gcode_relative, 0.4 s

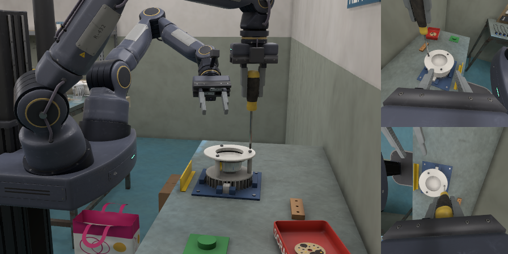R 512 22 252, 0 1 -100, 97 24 0, 29. L 405 129 182, 22 -79 -57, -96 -27 0, 52. Base. Camera 543 -1013 415, -17 95 -24, 98 18 0

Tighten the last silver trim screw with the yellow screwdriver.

T1 G91 G1 X-0.8 Y-0.2 Z0.4 A-0.4 B0.0 C51.2 S0.0
